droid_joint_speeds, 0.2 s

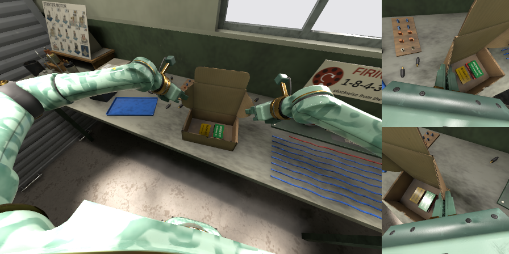R joints 76 49 -73 116 72 -69 55, 558 -133 156, 58 39 -72, 56 -83 0, 3. L joints 86 50 -82 111 78 -59 45, 574 137 169, 55 -44 -71, -62 -79 0, 3. Torso joints 302. Base. Camera 154 16 511, 61 13 -78, 22 -98 0

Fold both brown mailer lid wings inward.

[0.04, -0.60, -0.20, 0.30, -0.58, -1.66, 2.55, 0.97, 0.03, -0.46, -0.13, 0.43, -0.88, -1.42, 2.73, 0.96, 0.000, 0.000, 0.000, 0.00]
